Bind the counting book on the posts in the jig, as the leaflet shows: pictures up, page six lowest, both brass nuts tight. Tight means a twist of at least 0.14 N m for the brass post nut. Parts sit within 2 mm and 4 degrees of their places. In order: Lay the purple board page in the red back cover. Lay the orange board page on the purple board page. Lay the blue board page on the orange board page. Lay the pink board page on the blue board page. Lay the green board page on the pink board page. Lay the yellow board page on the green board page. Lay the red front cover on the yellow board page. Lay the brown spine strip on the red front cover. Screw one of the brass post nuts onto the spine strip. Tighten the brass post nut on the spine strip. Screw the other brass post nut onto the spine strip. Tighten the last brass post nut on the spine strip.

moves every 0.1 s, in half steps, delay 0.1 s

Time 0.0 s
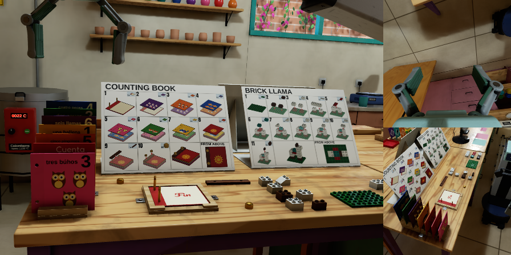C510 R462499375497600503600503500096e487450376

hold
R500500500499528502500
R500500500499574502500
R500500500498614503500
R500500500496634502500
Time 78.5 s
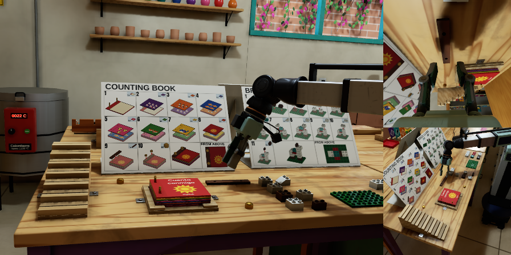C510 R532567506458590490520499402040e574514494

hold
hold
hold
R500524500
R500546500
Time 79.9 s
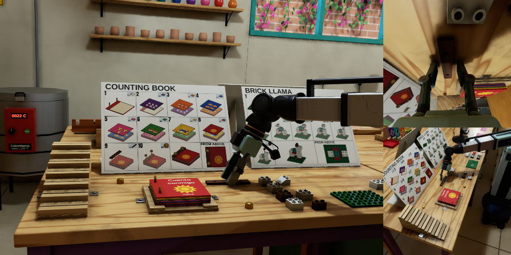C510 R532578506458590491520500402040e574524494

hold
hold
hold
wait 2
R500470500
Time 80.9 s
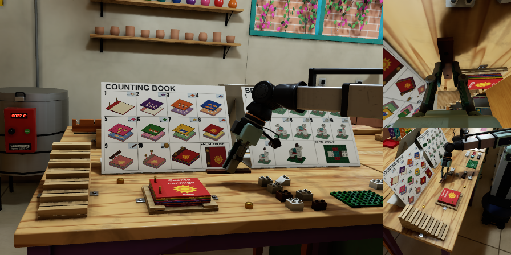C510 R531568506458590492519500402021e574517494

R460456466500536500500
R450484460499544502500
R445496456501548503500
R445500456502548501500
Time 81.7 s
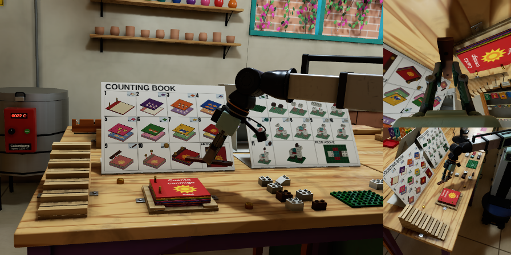C510 R515560493459590514469501405021e561509473

R448500456500548500500
R448500456500550500500
R448500456500550500500
R446500455500550500500
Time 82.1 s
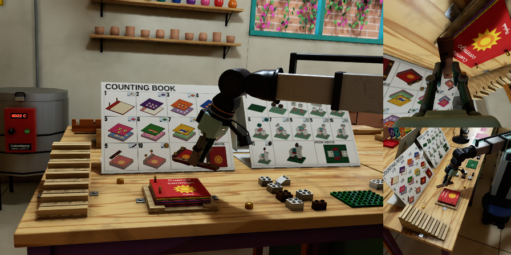C510 R506560485465590525443500418021e550509461

R448500456500548500500
R448500456500548500500
R448500456500548500500
R448500456500548500500
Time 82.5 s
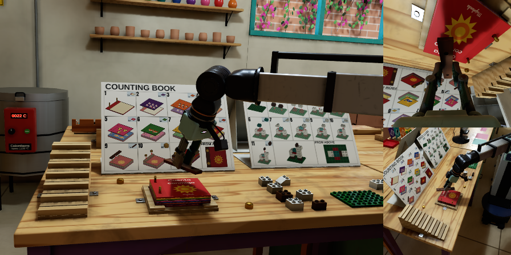C510 R497560478473590534422500438021e537509451

R448500456500548500500
R448500456502548501500
R451502455500546500500
R461518465500538500500
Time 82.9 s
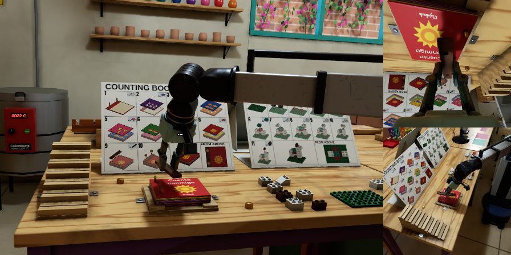C510 R488560470484590541407500462021e523509441

R473532475500526500500
R486530488
hold
hold
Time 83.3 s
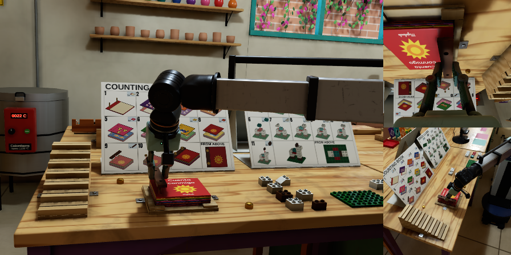C510 R483564466490590543403501477021e513512436

hold
R500506500499502502500
R500512500
R500518500500502500500
R500518500
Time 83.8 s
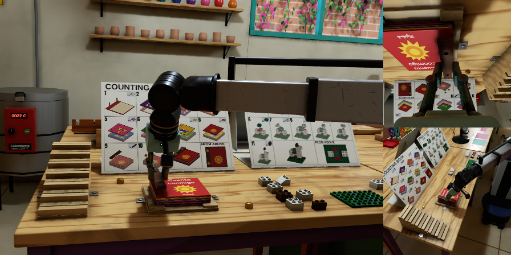C510 R483565466490590543403500477021e513513436

R500514500
hold
hold
hold
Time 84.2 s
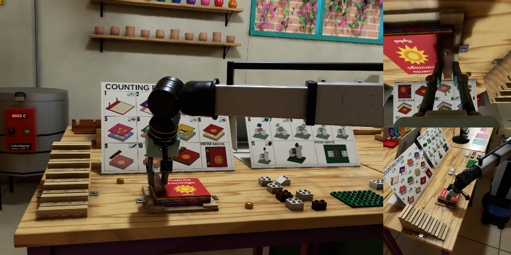C510 R483568466490590543403500478021e513516436

R500504500
R500506500
R500510500
R500510500
R500508500
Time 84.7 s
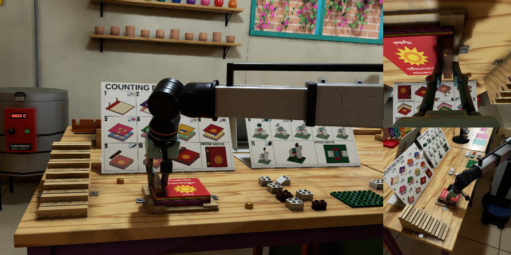C510 R483569466490590543403500478021e513516436

hold
hold
R500500500500500500515
hold
hold
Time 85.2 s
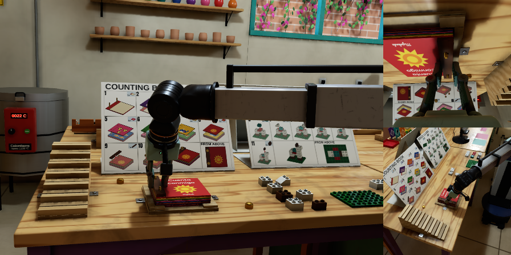C510 R483570466490590543403500478021e513517436

hold
hold
hold
R499474502
R496448507498498499500
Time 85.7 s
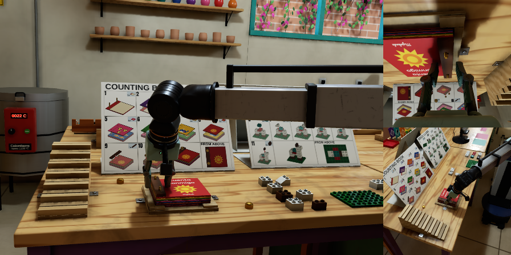C510 R483570466490590543403500478036e513517436

R474440528488494497500
R450454553478488493500
R428476577469484489500
R416490586466482487500
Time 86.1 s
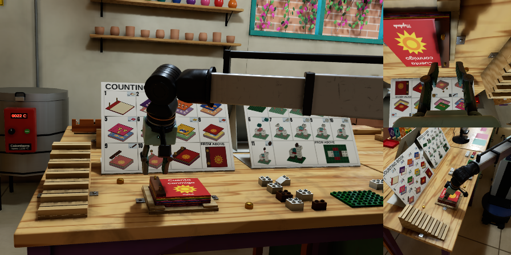C510 R480561470491592537403501475036e509509442

R414498589464480486500
R413502591463480487500
R417512589464482488500
R424524582466484490500
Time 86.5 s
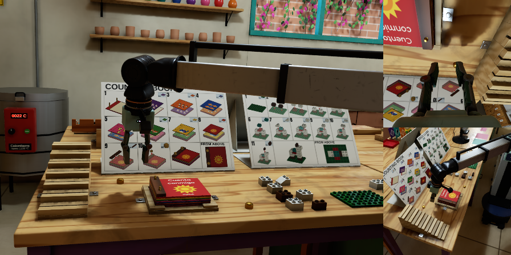C510 R465560485495599516407502463036e491505467

R446542556477488492500
R472552532489486495500
R492542509497450498500
R499522502500408500500
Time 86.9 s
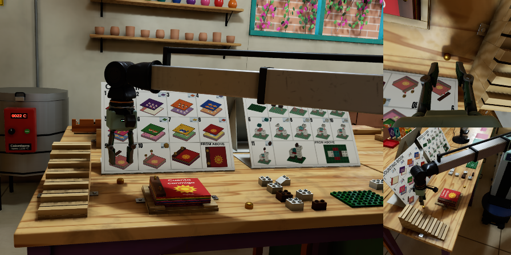C510 R455566496500600501411500455036e478509485

R500506500499376502500
R500500500500364500500
R500500500500360500500
R500500500500360500500
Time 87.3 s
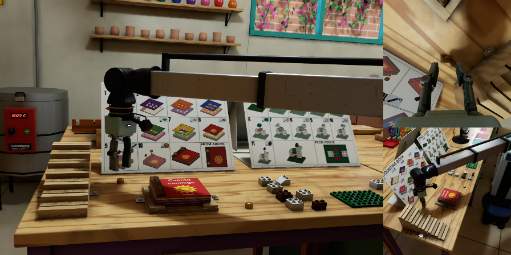C510 R455569496500600500453500412036e478512486

R500500500500360500500
R500500500500360500500
R500500500500360500500
R500500500500360500500
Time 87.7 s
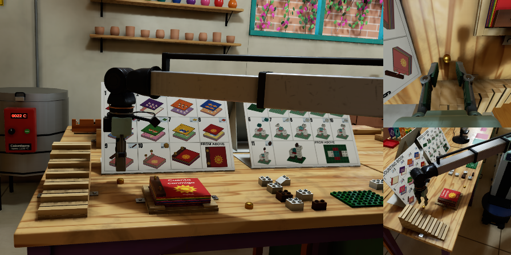C510 R455569496500600500534500406036e478512486

R500500500500360500500
R500500500500360500500
R500500500500360500500
R500500500500360500500
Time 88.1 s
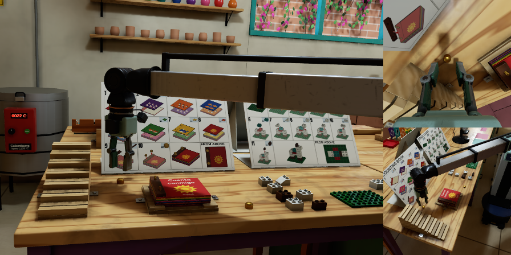C510 R455569496500600500593500462036e478512486

R500500500500360500500
R500500500500368500500
R500500500500408500500
R500500500500452500500
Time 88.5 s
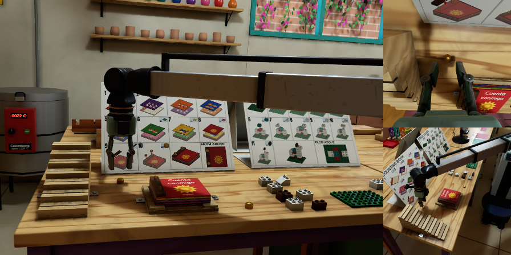C510 R455569496500600500591500542036e478512486

hold
hold
hold
R500524500
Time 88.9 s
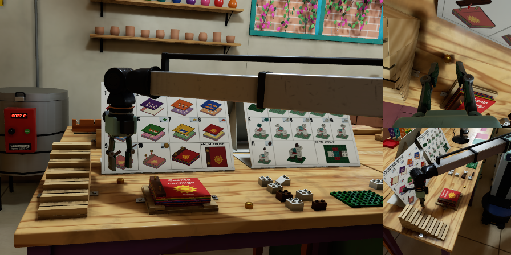C510 R455569496500600500580500560036e478512486

R500546500
R500558500
R500550500
R501532498
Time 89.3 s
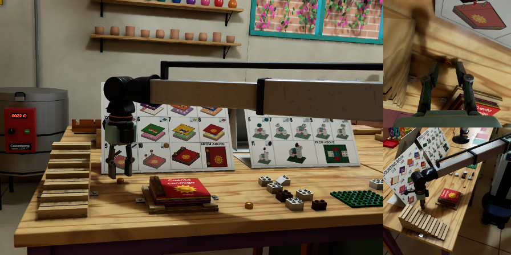C510 R455576496500600500580500560036e478517486

hold
R500504500
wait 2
R500500500500500500472
hold
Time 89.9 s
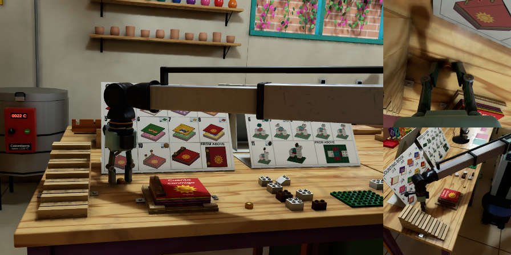C510 R455579496500600500580500560036e478521486

hold
hold
hold
hold
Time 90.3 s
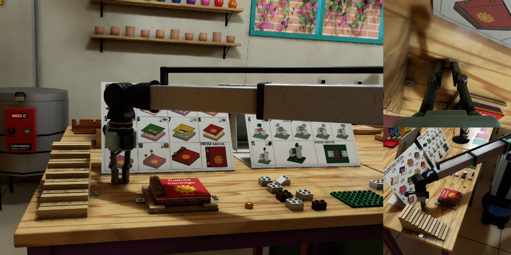C510 R455579496500600500580500560019e478521486

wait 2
R500470500
R502438501
R509408494500496500500
R522402486500490500500
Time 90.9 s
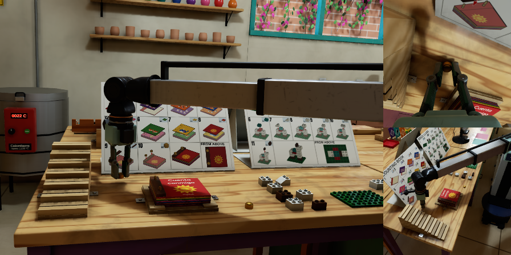C510 R455573496500600500580500560019e478517486

R549422463500478500500
R578450441500468500500
R600478425500458500500
R605492421500456500500
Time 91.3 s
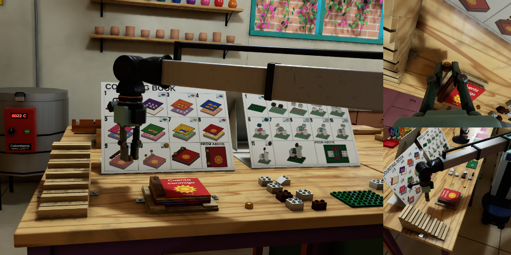C510 R464560489500600500571500570019e485505481

R594498428498460499500
R575500442498468499500
R545500465498480499500
hold
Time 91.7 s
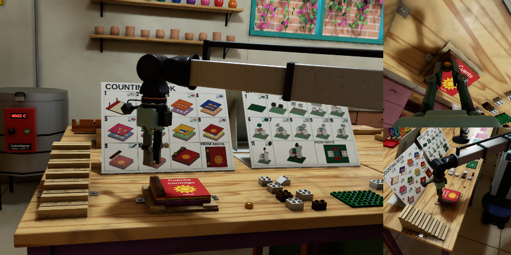C510 R480560477500600500553500585019e501504469

hold
hold
R500514500
R502526501
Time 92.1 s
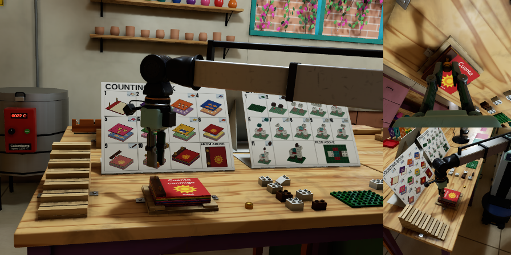C510 R481560476500600499551500586019e504504467

R502534501
R502530501
R500522500
R500518500
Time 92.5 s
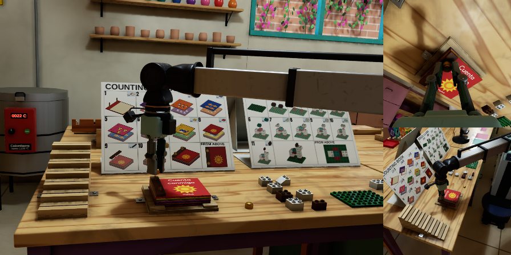C510 R481565476500600499551500586019e504508467

R500514500
R500512500
hold
hold
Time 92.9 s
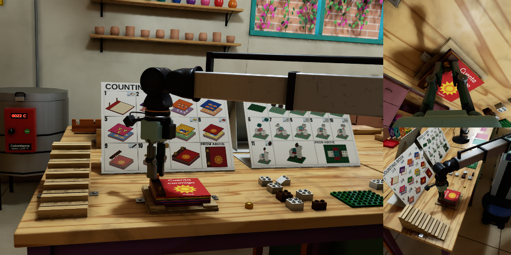C510 R481567476500600500551500586019e504510467

R500504500500544500500
R500504500500588500500
R500504500500624500500
R500504500500632500500
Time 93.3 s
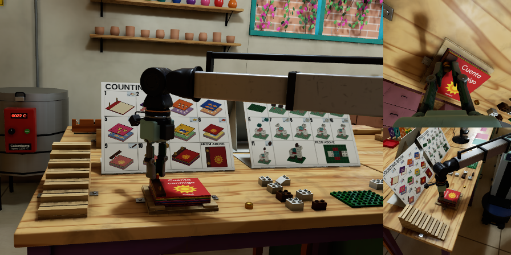C510 R481567476500600500574500567019e504510467

R500504500500636500500
R500504500500636500500
R500504500500636500500
R502504501500634500500
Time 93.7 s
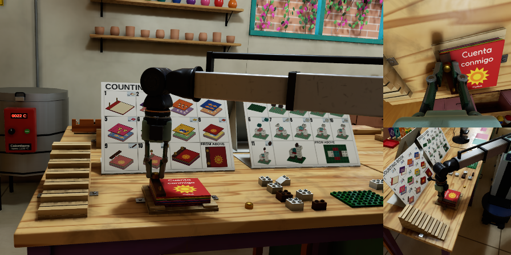C510 R481567476500600500600500494019e504510467

R502504501500634500500
R502504501500636500500
R502504501500636500500
R502504501500636500500
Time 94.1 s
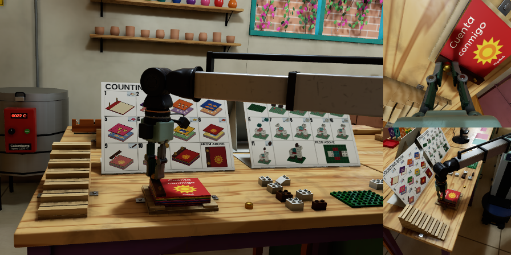C510 R481567476499600500566500425019e504510467

R502504501500636500500
R503504499498636499500
R503504499498636499500
R503504499498636499500
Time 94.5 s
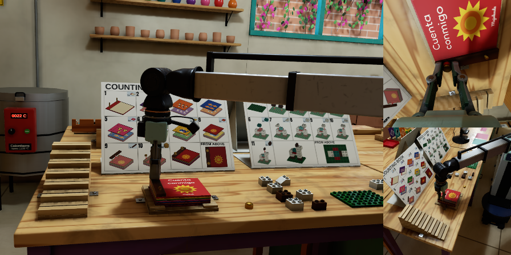C510 R481567477499600500491500400019e504510467

R503504499498634499500
R503504499498634499500
R503504499498634499500
R501504498500636500500
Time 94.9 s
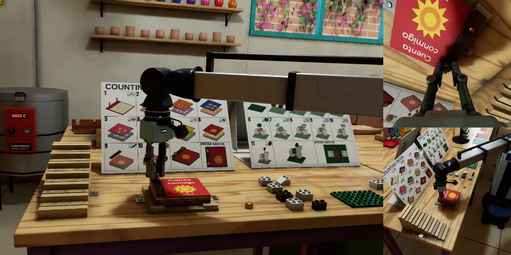C510 R481567477500600500423500436019e504510467

R501504498500636500500
R501504498500636500500
R501504498498636499500
R501504498500636500500
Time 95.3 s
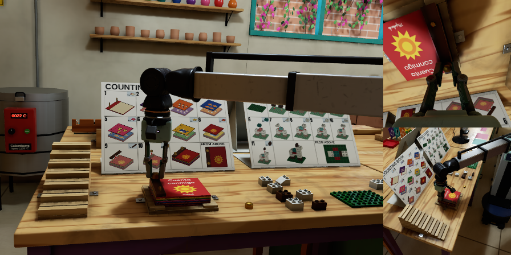C510 R481567477500600501401500511019e504510467

R501504498500636500500
R501504498500634500500
R501504498500634500500
R501504498500636500500
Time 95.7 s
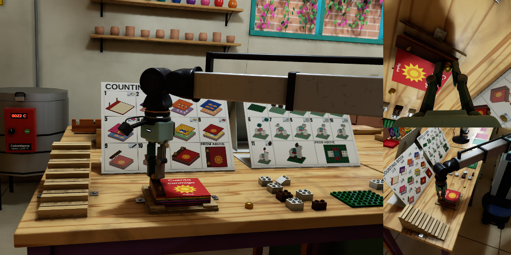C510 R481567477500600500438500579019e504511467

R500504500500636500500
R500504500500628500500
R500504500500590500500
R500504500500548500500
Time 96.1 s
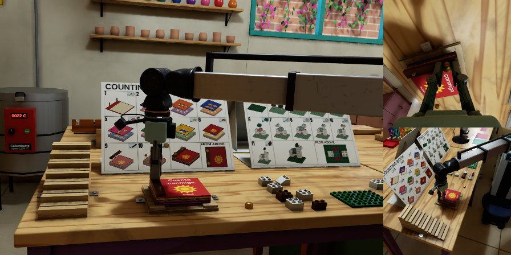C510 R481567477500600500511500599019e504511467

hold
hold
hold
R500504500500500500510
R500504500500500500508
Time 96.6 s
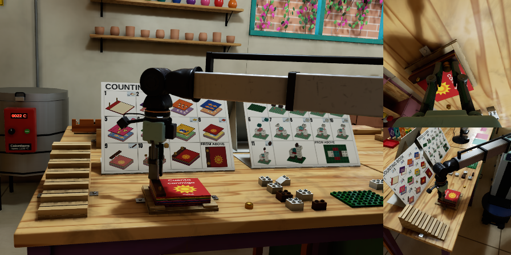C510 R481567477500600500523500597019e504511467

hold
hold
R500500500500494500500
R500498500500456500500
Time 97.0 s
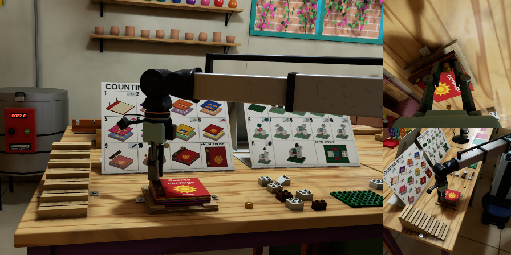C510 R481568477500600500523500597027e504511467

R500498500500414500500
R500498500500382500500
R500500500500370500500
R500500500500366500500
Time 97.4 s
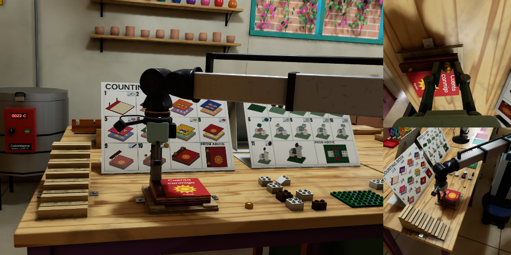C510 R481568477500600500474500597027e504511467

R500500500500366500500
R500500500500366500500
R500500500500366500500
R500500500500366500500
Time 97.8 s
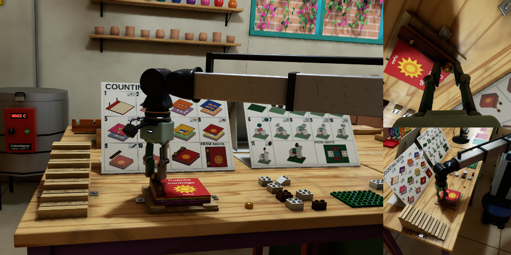C510 R481568477500600501413500549027e504511467

R500500500500366500500
R500500500500366500500
R500500500500366500500
R500500500500366500500
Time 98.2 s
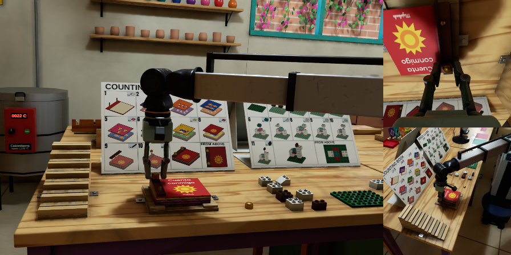C510 R481568477500600501404500472027e504511467

R500500500500366500500
R500500500500366500500
R500500500500366500500
R500500500500366500500
